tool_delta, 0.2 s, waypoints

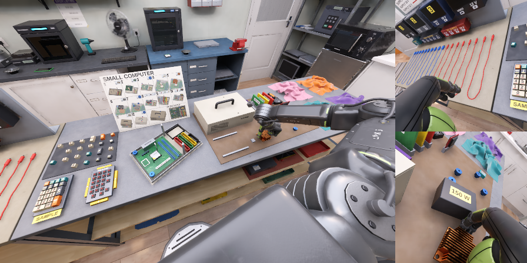R 364 547 469, 0 100 0, 93 0 36, 52, tips 15 17 125, 24 84 126, 6 84 125, -10 40 61, -21 39 55. L -568 351 -11, 0 100 0, 89 0 -46, 96, tips 15 12 123, 21 -106 124, 4 -106 125, -13 -107 122, -28 -104 102. Base. Head -28 48. Camera 571, 0 74 67, 100 0 0

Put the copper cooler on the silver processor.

R500500500500500500485t502528493i499485498m499485497r500500497l500500498 L500500500500500500500 B500500500
